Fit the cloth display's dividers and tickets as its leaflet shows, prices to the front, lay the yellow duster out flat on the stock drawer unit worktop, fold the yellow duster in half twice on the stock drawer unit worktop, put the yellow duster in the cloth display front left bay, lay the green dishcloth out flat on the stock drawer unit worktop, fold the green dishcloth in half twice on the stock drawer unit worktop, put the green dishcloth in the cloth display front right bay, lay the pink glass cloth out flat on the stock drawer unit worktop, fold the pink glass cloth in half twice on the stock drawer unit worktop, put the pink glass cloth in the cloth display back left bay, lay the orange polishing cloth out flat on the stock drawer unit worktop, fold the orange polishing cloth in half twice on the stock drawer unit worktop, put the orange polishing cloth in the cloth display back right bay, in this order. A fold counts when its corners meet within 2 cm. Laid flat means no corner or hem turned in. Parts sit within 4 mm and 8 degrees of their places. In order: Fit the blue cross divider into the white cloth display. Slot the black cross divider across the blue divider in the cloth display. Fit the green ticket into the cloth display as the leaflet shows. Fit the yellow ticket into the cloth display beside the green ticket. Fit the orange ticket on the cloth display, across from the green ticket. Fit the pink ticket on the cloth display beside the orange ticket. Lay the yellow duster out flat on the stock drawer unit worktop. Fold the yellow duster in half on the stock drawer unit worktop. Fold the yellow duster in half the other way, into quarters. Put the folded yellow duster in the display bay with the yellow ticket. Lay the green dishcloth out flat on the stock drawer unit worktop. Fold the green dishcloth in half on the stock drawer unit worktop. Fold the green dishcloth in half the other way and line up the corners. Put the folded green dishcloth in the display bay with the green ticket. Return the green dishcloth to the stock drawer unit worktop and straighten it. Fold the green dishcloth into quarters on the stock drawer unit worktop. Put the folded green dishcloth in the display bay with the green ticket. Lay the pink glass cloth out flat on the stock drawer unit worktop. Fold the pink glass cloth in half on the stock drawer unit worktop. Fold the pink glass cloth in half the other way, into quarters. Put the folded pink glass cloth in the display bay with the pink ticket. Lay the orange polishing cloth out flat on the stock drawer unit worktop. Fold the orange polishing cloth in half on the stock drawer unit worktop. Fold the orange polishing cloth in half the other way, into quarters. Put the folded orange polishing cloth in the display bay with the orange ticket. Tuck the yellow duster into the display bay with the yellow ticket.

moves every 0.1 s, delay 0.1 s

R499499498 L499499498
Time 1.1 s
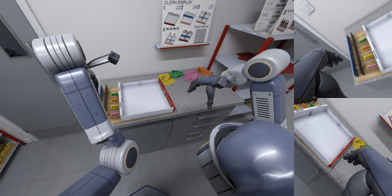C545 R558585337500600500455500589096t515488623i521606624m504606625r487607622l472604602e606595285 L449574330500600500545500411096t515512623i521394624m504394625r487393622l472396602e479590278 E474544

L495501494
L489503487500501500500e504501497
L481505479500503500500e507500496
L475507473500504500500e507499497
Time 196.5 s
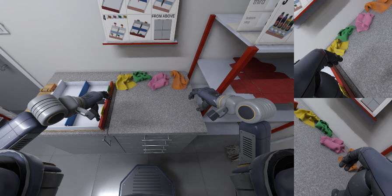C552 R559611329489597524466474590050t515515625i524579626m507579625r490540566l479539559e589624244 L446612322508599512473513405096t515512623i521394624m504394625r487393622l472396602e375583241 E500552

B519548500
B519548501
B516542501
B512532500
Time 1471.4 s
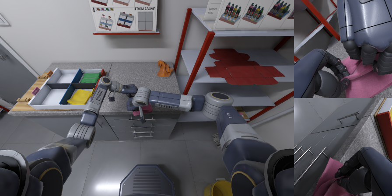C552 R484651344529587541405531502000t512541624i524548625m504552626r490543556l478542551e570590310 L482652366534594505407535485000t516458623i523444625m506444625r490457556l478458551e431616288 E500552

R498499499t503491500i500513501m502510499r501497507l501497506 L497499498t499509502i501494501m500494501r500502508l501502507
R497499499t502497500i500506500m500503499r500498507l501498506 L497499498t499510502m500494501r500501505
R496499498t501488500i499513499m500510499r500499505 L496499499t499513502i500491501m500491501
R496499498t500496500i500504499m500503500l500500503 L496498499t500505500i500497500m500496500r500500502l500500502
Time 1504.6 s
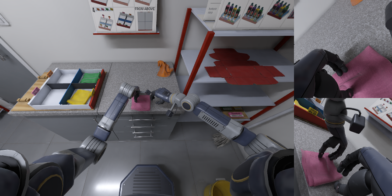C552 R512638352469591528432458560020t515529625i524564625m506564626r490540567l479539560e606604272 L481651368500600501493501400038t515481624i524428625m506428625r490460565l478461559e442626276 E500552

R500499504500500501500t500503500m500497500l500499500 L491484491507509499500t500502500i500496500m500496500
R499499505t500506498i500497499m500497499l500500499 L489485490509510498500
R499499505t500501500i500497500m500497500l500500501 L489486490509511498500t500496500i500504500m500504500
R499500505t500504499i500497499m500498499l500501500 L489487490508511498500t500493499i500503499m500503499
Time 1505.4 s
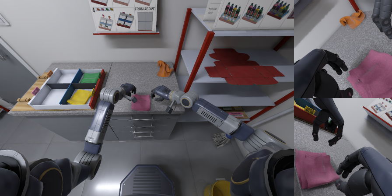C552 R512638357468591528432458560008t515535624i524559625m506558625r490540566l478540559e605602277 L474639363508597522466524409036t515479624i524428625m506427625r490460566l478461559e439631262 E500552

R497499505t500506498i500498499m500498499r500500499l501500499 L494498493506512497500t500496500i500505500m500505500
R498499504t499497501i500502501m500501501r500500501l501500501 L496498494505509497500i500505500m500505500
R499499503t500505498i500497499m500497499r500500499l500500499 L497498496504506498500t500496500
Rt501512496i499494498m499494497r500500497l500500497 L498500497t500499500i500501500m500501500
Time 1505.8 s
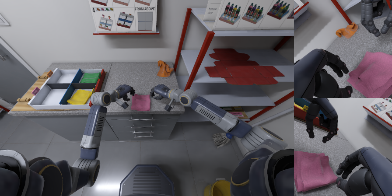C552 R511638360468591528432458560003t515539623i523558625m506557625r490540565l479539559e604601279 L472638360517594529452534419024t515474624i524435625m506435625r490460566l478461559e439632256 E500552

Rt500497502i500499501m500501501r500500501l500500501 L499500498t500493499i500504499m500504499r500500499l501500499
Rt500498501i500502501m500501501r500500501l500500501 Lt500498500i500501500m500501500r499500500l501500500
Rt499493502i501502501m501503502r500500502l500500503 Lt501491498i499504499m500504499r500500498l500500499
R499500499t500496501r500500501l500500501 Lt500503501i500497501m500497501r500500501l500500501
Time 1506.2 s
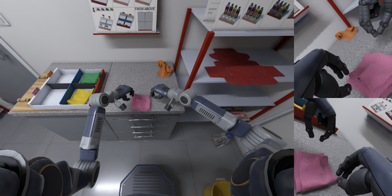C552 R511637360468591528432458560000t515541623i523557625m506555624r490540565l479539559e604601279 L472638360518594530451535420017t515469624i524437625m506437625r490460565l479461559e439632256 E500552

R497501502501498501500 L502500501498500501500
R495502506502497502500 L504501504495499503500t499508501i501494500m500494500
R493504510503496503500 L505503506493498504500i500496500
R492505513503494504500 L505503508492497505500
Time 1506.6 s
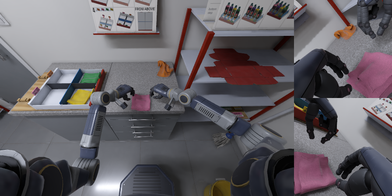C552 R510638363465589528431455557005t515537624i524557625m507557625r490540566l479539560e603600283 L473639361515596525451529418024t515473625i524434625m506433625r490460566l479461560e437631261 E500552

R491505514503494504500 L506503508491497505500t500504500i500496500m500496500
R491505514504494504500 L507503508490497506500
R491506511504494505500 L508504508490497506500t500504500i500496500m500496500
R492507509504495505500 L510506508490497505500t500503500i500497500m500497500
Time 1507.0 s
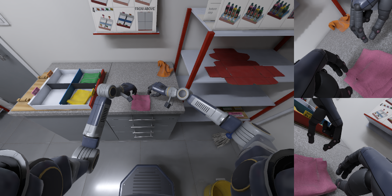C552 R506641369457586529430448549005t515537624i524557625m507557625r490540566l479539560e595607283 L476641364506599511453513413033t515477624i524429625m506429625r490460566l479461560e436627272 E500552

R492508507504496505500 L512508509490497505500
R492509506503496505500 L513509509490497506500t500502500i500498500m500498500
R493510506503497504500 L511510508491497505500
R495511505503497503500 L510512507492498504500
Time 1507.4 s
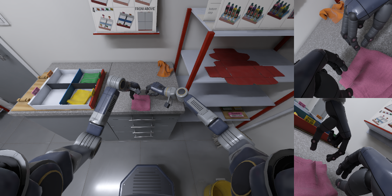C552 R502644372450581529431442542005t515537624i524557625m507557625r490540566l479539560e587613283 L480645368498600497456497410038t515479624i524427625m506427625r490460566l479461560e437622281 E500552

R497512502 L506514503495499502500
R498513499 L501516500
R500511498 L499514498
R500507498 L500509498
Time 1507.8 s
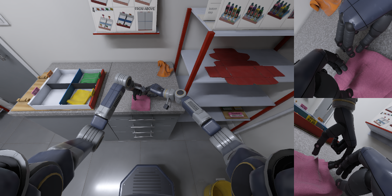C552 R500650374446579530431439539005t515537624i524557625m507557625r490540566l479539560e581617282 L482652369495599489458488410039t514480624i524426625m506426625r490460566l479461560e440620285 E500552

R500503498 L500504499
hold
hold
hold
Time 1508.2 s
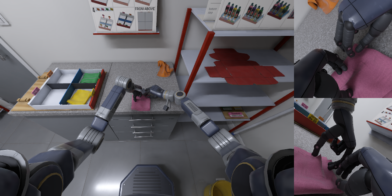C552 R501652373447579530431439539005t515537624i524557625m507557625r490540566l479539560e581617282 L482654369495599489458488410039t514480624i524426625m506426625r490460566l479461560e440620285 E500552

hold
R500500499
R499501499
R499502499
hold
R500501499
